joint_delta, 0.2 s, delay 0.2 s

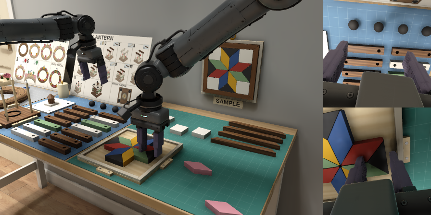R joints 26 53 -103 114 -27 -55 121, 117 -214 838, 0 1 -100, -1 -100 -1, 41. L joints -22 7 -12 118 -4 -86 11, 326 186 940, 16 -2 -99, -11 -99 0, 94. Torso joints 788. Base. Camera -453 -603 1219, 80 49 -35, 52 -85 -1

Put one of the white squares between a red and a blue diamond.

R501505505510490497506506
